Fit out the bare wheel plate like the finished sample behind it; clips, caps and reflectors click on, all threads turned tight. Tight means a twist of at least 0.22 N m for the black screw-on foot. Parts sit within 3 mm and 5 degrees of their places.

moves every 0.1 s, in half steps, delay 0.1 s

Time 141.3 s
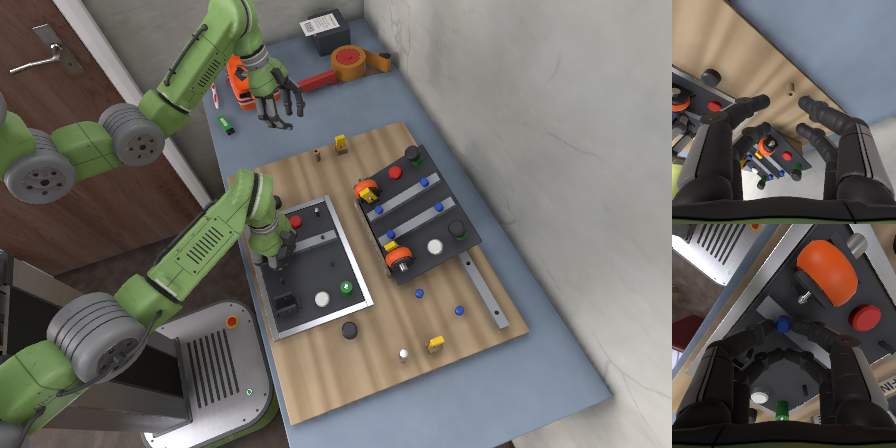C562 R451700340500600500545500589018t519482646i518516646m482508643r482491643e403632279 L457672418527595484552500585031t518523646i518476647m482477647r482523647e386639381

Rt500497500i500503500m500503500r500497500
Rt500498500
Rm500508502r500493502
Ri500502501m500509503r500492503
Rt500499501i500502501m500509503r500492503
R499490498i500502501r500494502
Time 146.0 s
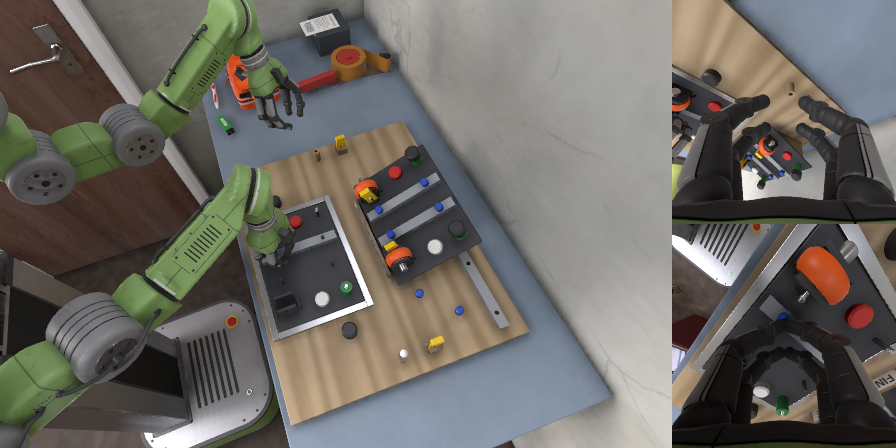C562 R451697340500600501544500590000t519495646i518507646m482507646r482494646e403632279 L457672418527595484552500585031t518523646i518476647m482477647r482523647e386639381

R498540494
R498542494r500507497
Rm500493497r500507497
R496542495
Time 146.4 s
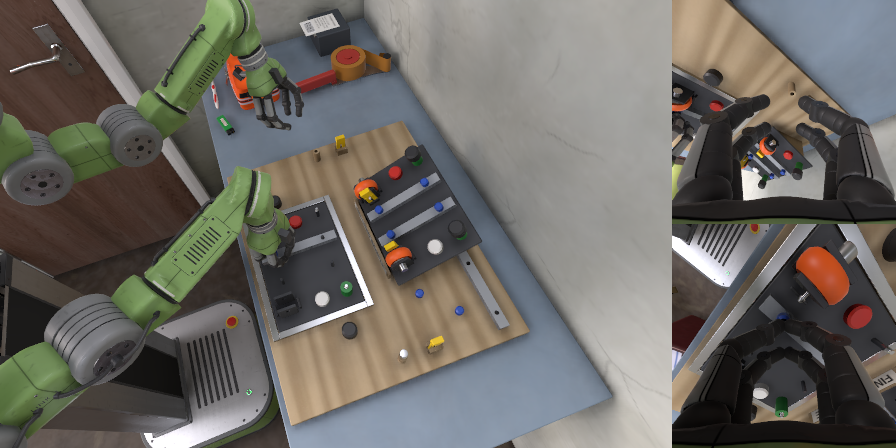C562 R451697340500600502544498590000t519495645i518507645m482506646r482494646e404633279 L457672418527595484552499585031t518523646i518476647m482477647r482523647e386639381

hold
hold
R496526495
R497510497e495518497 Le500498500
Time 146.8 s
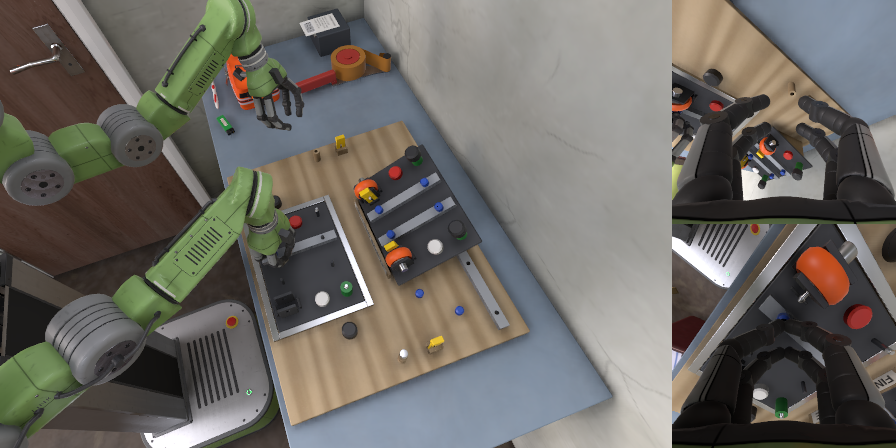C562 R451697340499600502544499590000t519495645i518507645m482506646r482494646e404633279 L457672418527595484552499585031t518523646i518476647m482477647r482523647e386639381

R499496498e496520498 Le500496500
R499482498e497514500 Le500494500
R499480498t500507498i500491497m500492497r500508497e498502501
Ri500489496m500491497r500509497
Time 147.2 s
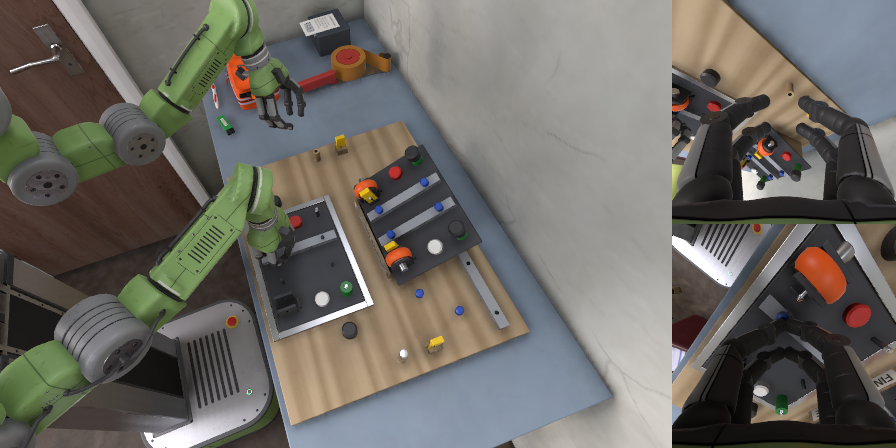C562 R451695340499600500544500590000t519496646i518508646m482506646r482494646e403635279 L458672419527595484552500585031t518523646i518476647m482477647r482523647e386639381

Rt500507497i500487495m500490496r500510496
Rt500508496i500486494m500488495r500511495
Rt500509495i500485493m500487494r500512494
Rt500510495i500484492m500486493r500514493
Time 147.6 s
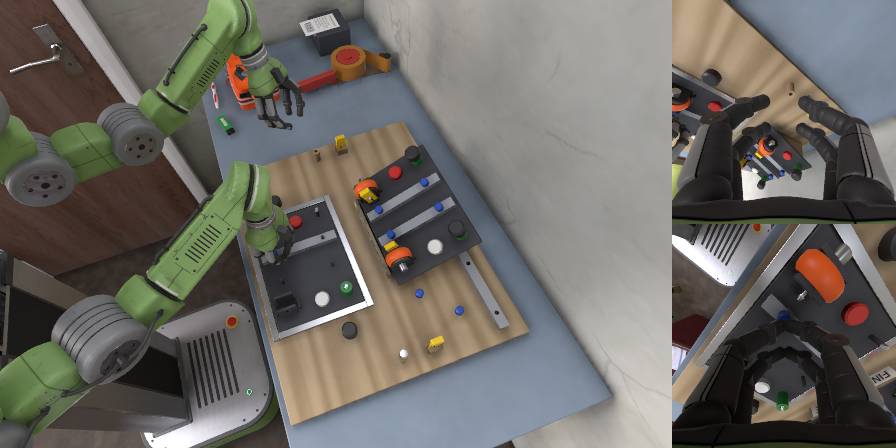C562 R451694340500600500544500590000t519497646i518508647m482506646r482494646e403635279 L457672418527595484552499585031t518523646i518476647m482477647r482523647e386639381

R505496496500498497500
R535480486498492491500t500502497i500491495m500493496r500506496
R569466474497488484500t500488500i500506499m500508500r500492500
R592464467496484480500t500480500i500517500m500518500r500482500
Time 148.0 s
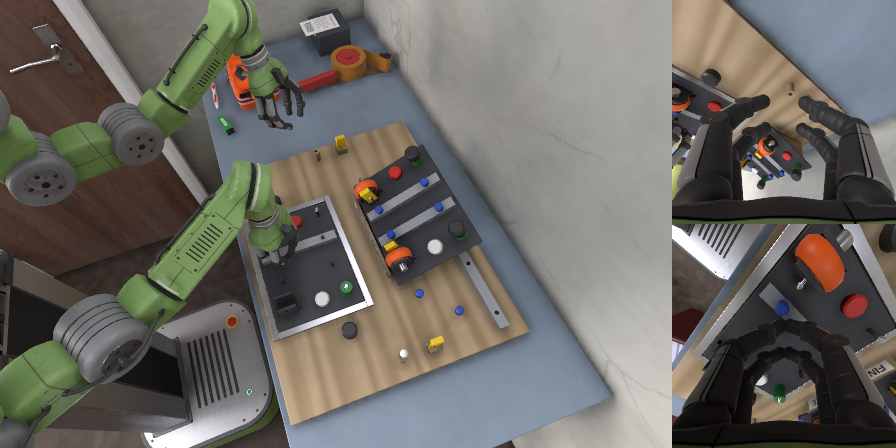C562 R456692338504600499541499591000t519495646i518507646m482506646r482494646e404635279 L457672418527595484552500585031t518523646i518476647m482477647r482523647e386639381

R598472465496484480500t500482501i500518501m500518501r500482501
R601476465496484480500i500512501
R601478462496484480500
R601480462496484480500
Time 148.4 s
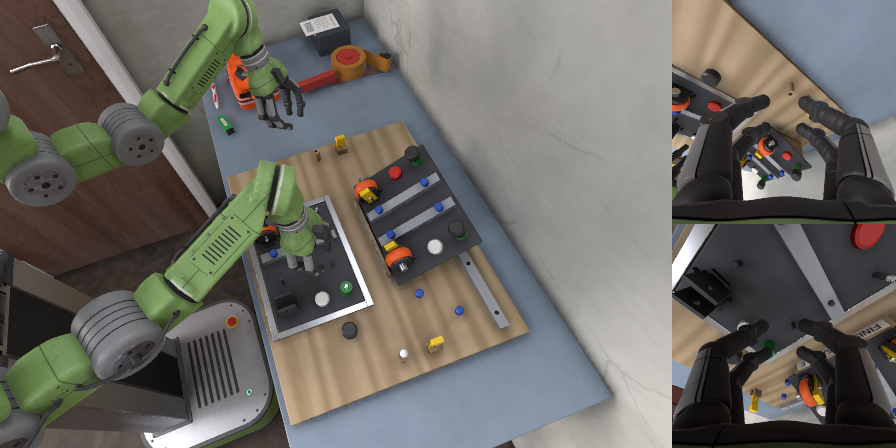C562 R476686331517599498530497595032t519476646i518524647m482524646r482476646e409635280 L458672418527595484552500585031t518523646i518476647m482477647r482523647e386639381

R603482464498486478500m500500501r500500501
R603484464498486478500t500501500r500501500
R604484463496486480500m500499500r500501500
R604486463496486480500
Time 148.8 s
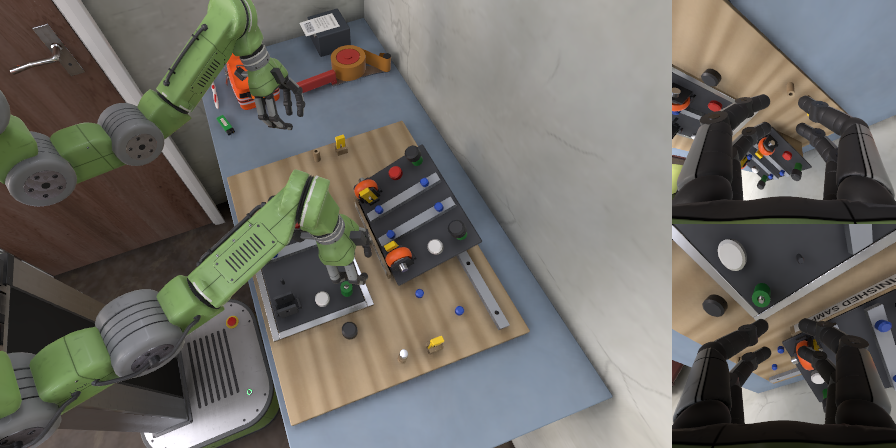C562 R501682323531595498519496598032t519476646i518524647m482524647r482476647e418636281 L457672418527595484552499585031t518523646i518476647m482477647r482523647e386639380

R604488463496486480500
R603492461496484480500
R604494463496484480500
R604500463498486478500
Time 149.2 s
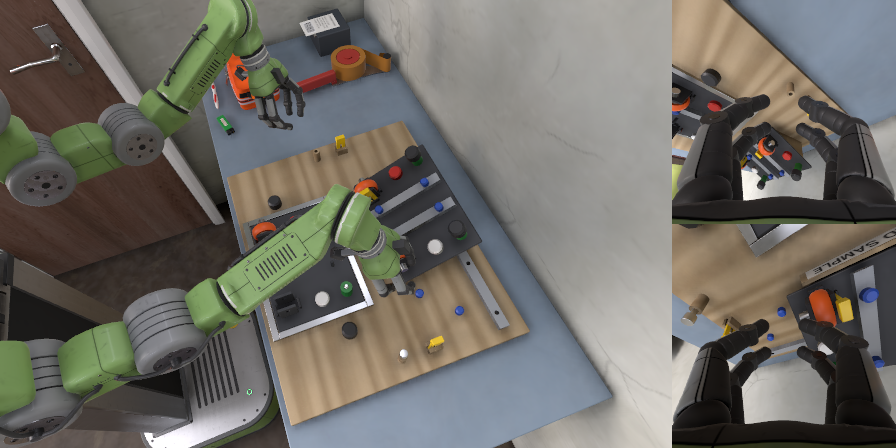C562 R520681316542591499509497600032t519476646i518524647m482524647r482476647e425637281 L457672418527595484552500585031t518523646i518476647m482477647r482523647e386639380

R603506464498486478500
R600518464498484478500
R597530466498484478500
R579548470499488483500
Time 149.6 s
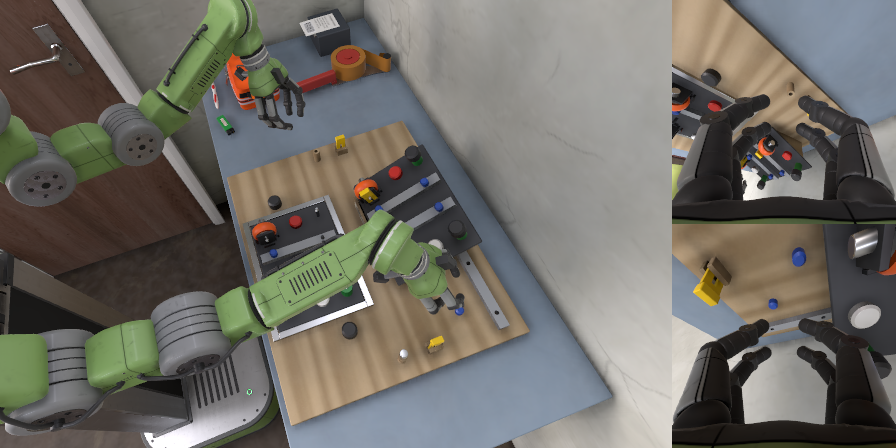C562 R541683309553585502498499600032t519476646i518524647m482524647r482476647e435637280 L457672418527595484552499585031t518523646i518476647m482477647r482523647e386639380

R557560478498492488500
R529558488
R512544495
R500524500
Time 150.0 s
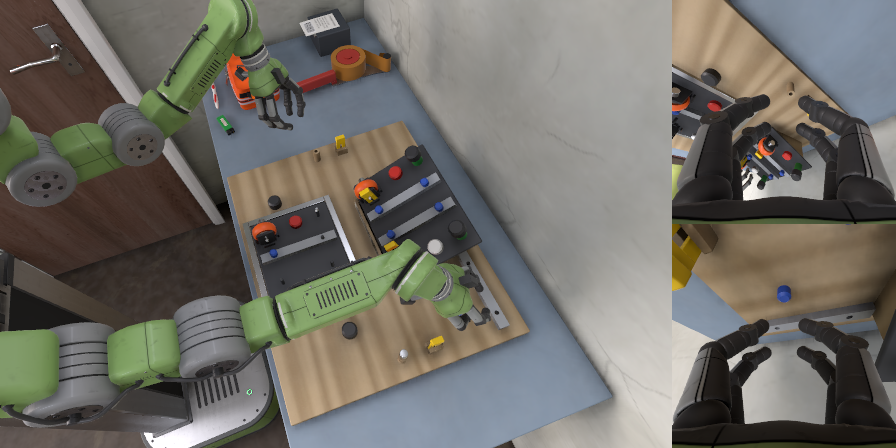C562 R552694306558581504493500600032t519476646i518524647m482524647r482476647e442638279 L458672418527595484552500585031t518523646i518476647m482477647r482523647e386639380

hold
R497500500
hold
hold
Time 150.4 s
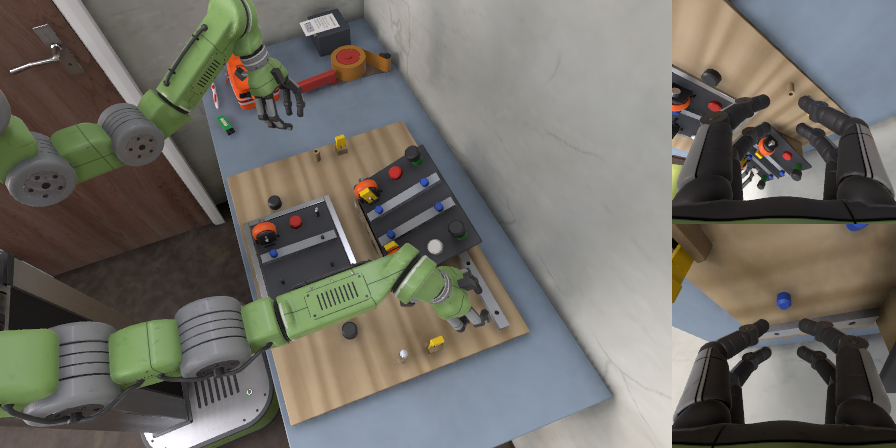C562 R552696306559581504493500600032t519476646i518524647m482524647r482476647e442638279 L457672418527595484552500585031t518523646i518476647m482477647r482523647e386639380

hold
R496516501i500499500m500499500r500501500e503488503
R493534501t500504499i500493498m500494498r500507498e503494503 Le501494502
R493538501t500502500i500498500m500498500r500502500
R496532498502502499500i500497499m500497499r500503499
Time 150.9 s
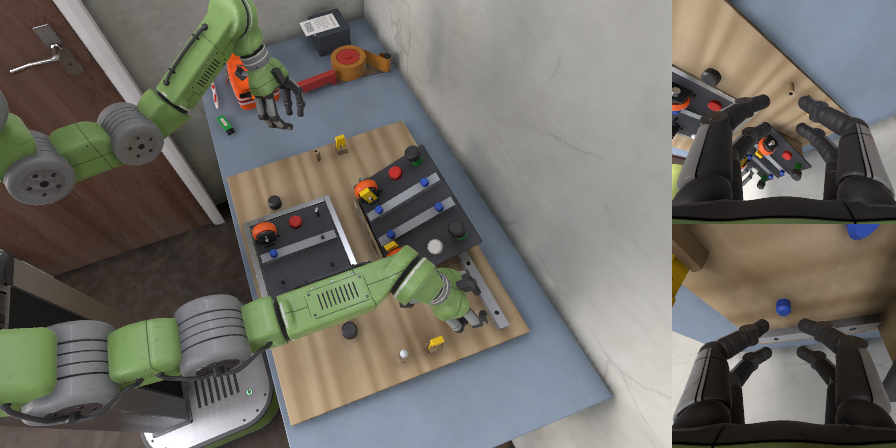C562 R552699306559581504493500600029t519477646i518523646m482522646r482478646e442637279 L458672418527595484552500585031t518523646i518476647m482477647r482523647e386638380

R499514498t500506499i500492498m500492498r500508498
Rt499500500i500499500m500499500r500501500
Rt500505499i500494499m500495499r500505499
Rt500507498i500492498m500493498r500507498
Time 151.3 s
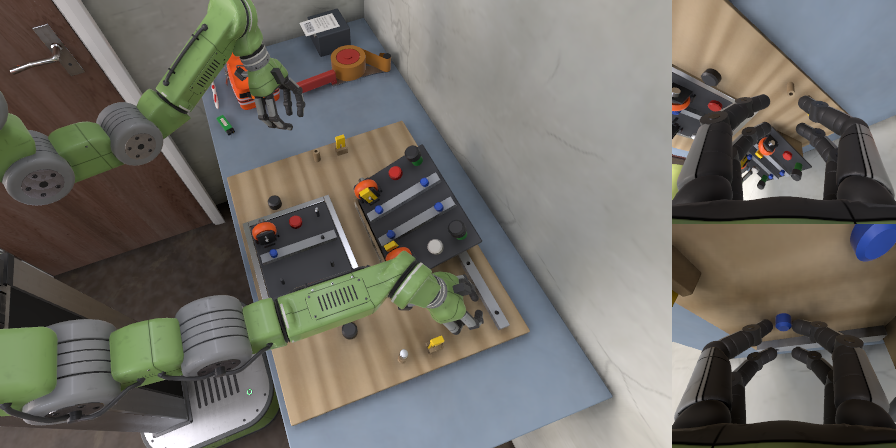C562 R551703306559581504494500600020t518481646i518517645m482516645r482484645e442638279 L457672418527595484552500585031t518523646i518476647m482477647r482523647e385638380

Rt500510497i500488496m500488496r500512496
Rt500510497i500488496m500488496r500512496
Ri500490496m500493497
Rt500510497i500488496m500495499
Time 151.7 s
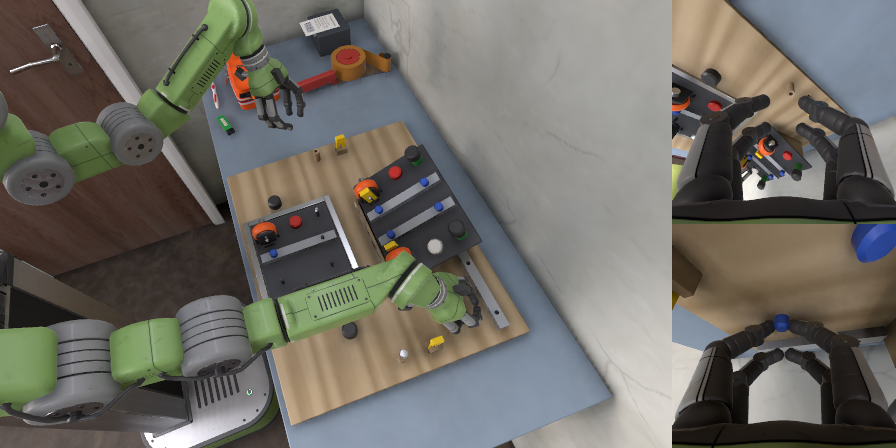C562 R551703306559581504494500600013t518483645i518513644m482507642r482493642e442638279 L458672418527595484552500585031t518523646i518476647m482477647r482523647e386638380

Rt500511497m500495499r500505499
Rm500494498
Rt501511496i500486495m500494498r500506498
hold
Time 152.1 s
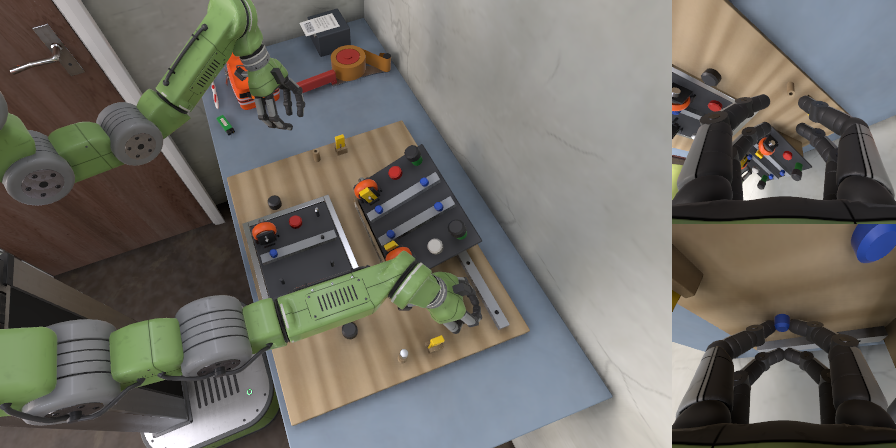C562 R551703306559581504494500600013t518484646i518513645m482506643r482494643e442638279 L457672418527595484552500585031t518523646i518476647m482477647r482523647e386638380

R499494498
R497484500
R499468498500500500500t500510496i500488495m500496498r500504498
R499458498t500506498i500493497m500501500r500500501
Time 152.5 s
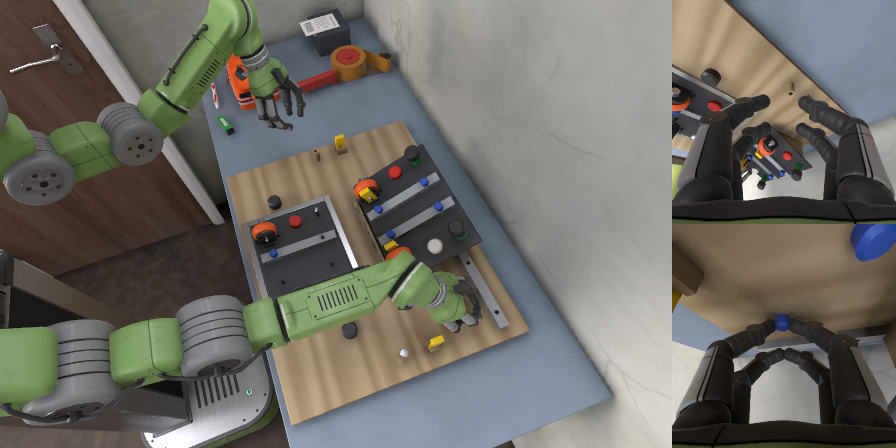C562 R551702306559581504494500600013t519484646i518513645m482506643r482494643e442638279 L458672418527595484552500585031t518523646i518476647m482477647r482523647e386638380

R499468498t500505499i500495498m500502501r500498501
Ri500494498
hold
R499498498
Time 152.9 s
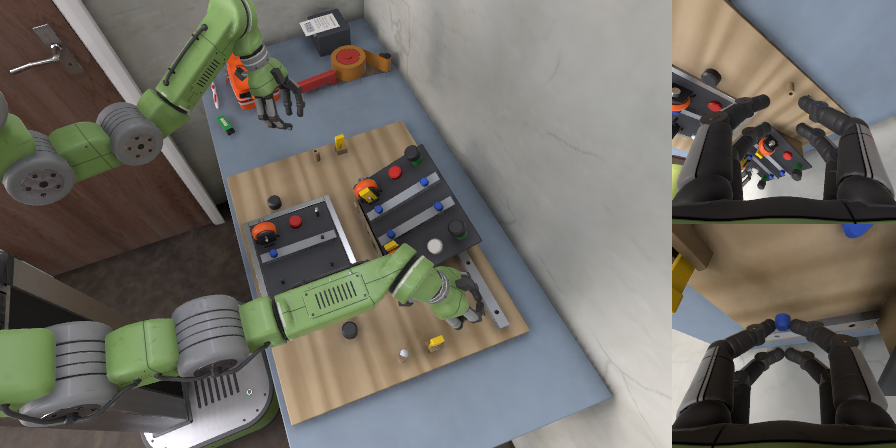C562 R551697306559581504494500600014t519484647i518514646m482508644r482492644e441637279 L457672418527595484552500585031t518523646i518476647m482477647r482523647e385638380

R496492501e501484502
R478460511500494500500e484488500
R457428523500490500500
R436424535500484500500i500492498m500499500r500501500
